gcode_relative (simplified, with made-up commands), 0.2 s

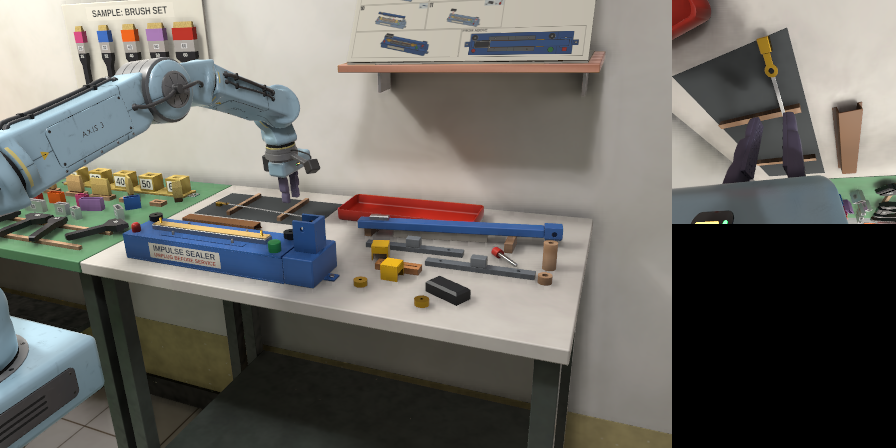R 785 -51 57, 8 -1 -100, -99 11 -8, 24. Base. Camera -286 -693 454, 84 41 -35, 42 -90 -5

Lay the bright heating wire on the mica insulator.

G91 G1 X2.0 Y0.7 Z-14.1 A0.0 B0.0 C0.0 S16.5
